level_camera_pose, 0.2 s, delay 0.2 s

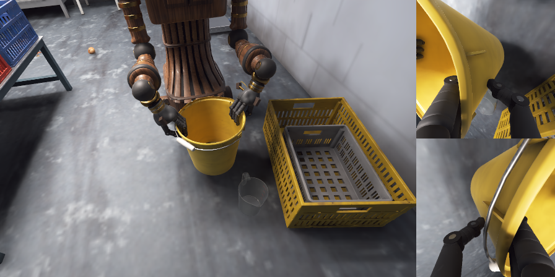R -142 624 596, 44 89 -7, 89 -43 13, 0, tips 0 -8 145, 23 8 147, 0 9 147, -23 11 147. L 100 619 669, -42 88 -21, 80 47 37, 0, tips 0 10 145, 23 -8 147, 0 -6 147, -23 -9 147. Camera 915, -3 74 67, 100 5 0
R465656399544589493589457513000t500500500i500500500m500500500r500500500 L525655417458588479580547537000t500500500i500500500m500500500r500500500

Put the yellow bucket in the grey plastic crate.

R464656399544589493589457513011t500492499i500507499m500508499r500507500 L525654417457587478579549537000t500479489i500513494m500511495r500514494
